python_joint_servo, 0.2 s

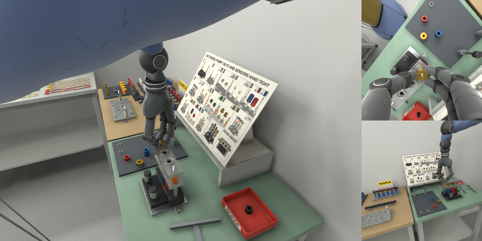R joints 119 46 -118 127 -73 12 150, 607 -241 1021, 0 1 -100, 95 30 0, 16, tips 0 -22 177, 15 17 178, -15 16 178. Torso joints 705. Camera 284 -696 1435, 57 63 -53, 73 -68 -2
arm.servo_j([2.072, 0.811, -2.055, 2.225, -1.279, 0.202, 2.626])
arm.gripper.move(0.016)
arm.move_thumb(0.000, -0.022, 0.177)
arm.move_index(0.015, 0.017, 0.178)
arm.move_middle(-0.015, 0.016, 0.178)
torso.move(0.705)

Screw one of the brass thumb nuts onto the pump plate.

arm.servo_j([2.084, 0.809, -2.071, 2.223, -1.267, 0.207, 2.807])
arm.gripper.move(0.019)
arm.move_thumb(0.000, -0.024, 0.177)
arm.move_index(0.015, 0.019, 0.178)
arm.move_middle(-0.015, 0.018, 0.178)
